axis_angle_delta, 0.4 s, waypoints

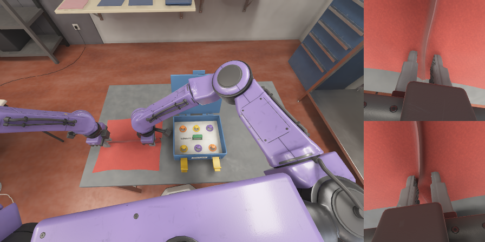R 403 86 13, 0 0 -100, 99 -15 0, 22. L 435 305 13, 1 0 -100, -99 15 -1, 22. Base. Head -10 60. Camera 113 -13 677, 49 -9 -86, -17 -98 0

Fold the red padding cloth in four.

right position: -0.4 0.0 -0.6; rotation: 0.68 0.72 -0.12 0.3; gripper: 0.7
left position: -0.4 0.2 -0.5; rotation: -0.42 0.90 -0.07 0.8; gripper: 0.7
base: 0.0 0.0 0.0
